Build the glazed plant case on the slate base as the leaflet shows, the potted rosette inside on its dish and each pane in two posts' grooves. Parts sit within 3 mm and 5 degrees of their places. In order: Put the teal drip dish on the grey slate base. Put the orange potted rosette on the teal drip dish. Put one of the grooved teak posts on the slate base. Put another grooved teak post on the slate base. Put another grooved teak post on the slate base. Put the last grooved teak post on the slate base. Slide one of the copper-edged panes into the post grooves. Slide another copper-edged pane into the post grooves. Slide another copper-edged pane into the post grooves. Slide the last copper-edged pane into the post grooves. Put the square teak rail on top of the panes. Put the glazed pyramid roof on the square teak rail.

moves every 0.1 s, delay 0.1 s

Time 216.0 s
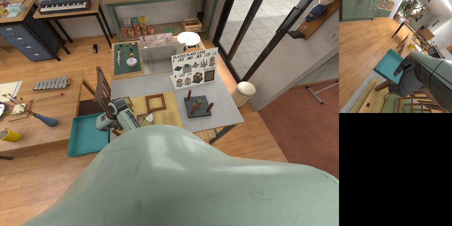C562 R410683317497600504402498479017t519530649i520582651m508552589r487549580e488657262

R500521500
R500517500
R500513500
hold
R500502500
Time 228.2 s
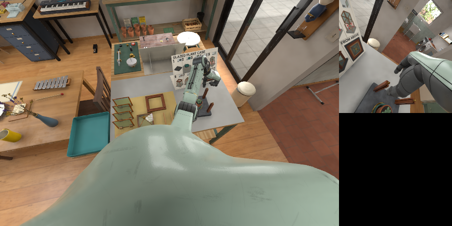C562 R579678405502600496599498513048t519513652i522602653m506559620r487548579e523626317

Ri507517496m502547519
Rm502529502
Rm501512499
hold
R498500499500499500500t500505501i500496501m500498500
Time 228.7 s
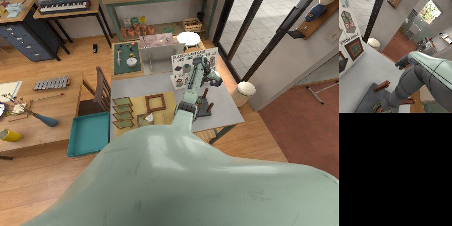C562 R579678405502600496599498513115t520488648i531625649m508624650r487548579e523626317

R486500494500497500500t500509501i500492501m500492500
R470500487500496500500t500511501i500490501m500489500
R457501481500493500500t500511500i500490500m500489500
R451501479500490500500t499511500i500490500m500490500
R449502479499488500500t499511500i500490500m500490500
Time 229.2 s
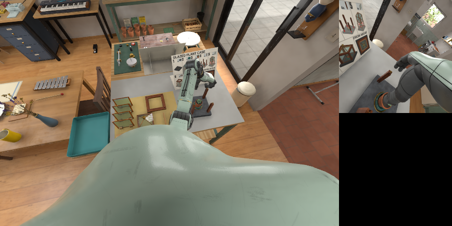C562 R565678399503600497598498522091t520502649i530612650m508611650r487548580e517635309

R449503480499488500500t500511500i500489500m500489500
R449504480500488501500t500511500i500489500m500489500
R449503481500488501500t500510500i500489500m500489500
R449503481499487501500t500510500i500490500m500489500
R449503482499487501500t500509500i500489500m500489500
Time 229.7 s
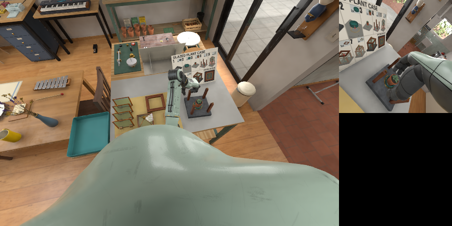C562 R537679388504600498590497543057t519518649i530595650m508594650r487548580e505648292

R449503482500487501500t500509500i500489500m500489500
R449503483500486501500t500509500i500489500m500489500
R449503483499486501500t500510500i500494500m500495500
R449503484499486501500t500509500i500494500m500495500
R449503484500485501500t500504500i500495500m500496500
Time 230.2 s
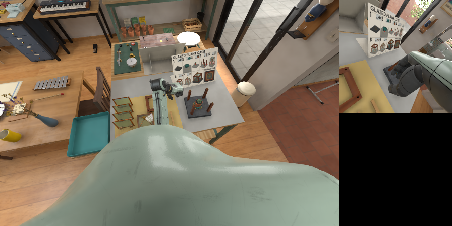C562 R510680379504600499576497565028t519532649i530580650m508580650r487548580e497654278

R450503484500485501500t500500499i500498500m500499500
R450503485500485501500t501505499i500496499m500497499r500500499
R450503485500485502500t500501500i500499500m500499500r500500501
R450503485499484502500
R450503486499484501500i500501500r500500501
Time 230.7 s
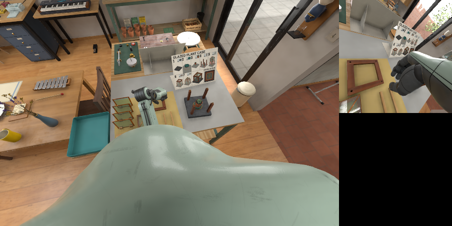C562 R479682370503600501552497586019t520537648i531575650m508576650r487548580e493657266

R450504487500484501500
R450503487500484501500
R451503487500484502500
R451503488500484502500
R452503488499484501500
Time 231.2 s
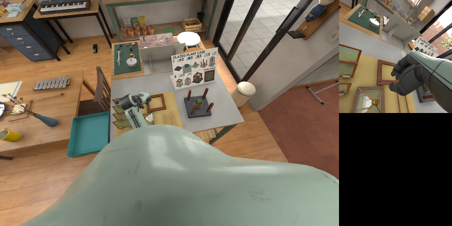C562 R455683363503600502527497596020t519536649i531576650m508576650r487548580e490657263

R452504489499483501500
R452504490500483502500
R452504489500483502500
R453505490500483501500
R455506491500484501500
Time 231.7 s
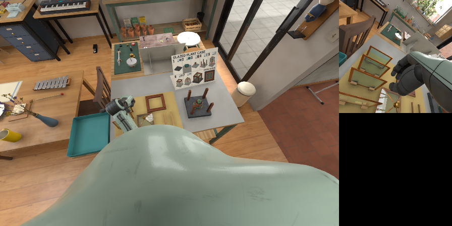C562 R428685357501600502496498600020t519536649i531576650m508576650r487548580e486657263

R463508493500488501500
R473509495499492501500
R485505498
R495501500500499502500
hold
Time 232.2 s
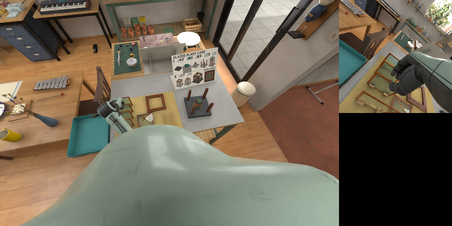C562 R413688354501600502480498598020t519536649i531576650m508576650r487548580e481655265

hold
R501508500
R500517500
R500521500
R500519500
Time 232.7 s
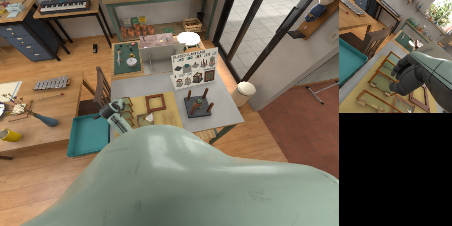C562 R413693355500600502480498598020t519536649i531576650m508576650r487548580e482656264

R501516499
R501512499
R500506500
R500502500
hold
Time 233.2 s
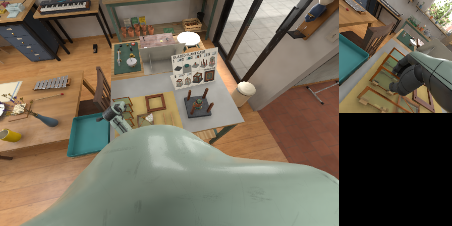C562 R414700354499600502480498598020t519536649i531576650m508576650r487548580e483656263

Rt500502500i500499500m500498500
Rt500505500i500495500m500495500
Rt500505500m500495500
Rt500505500i500495500m500494500
Rt500504500i500495500m500494500
Rt500504500i500495500m500494500
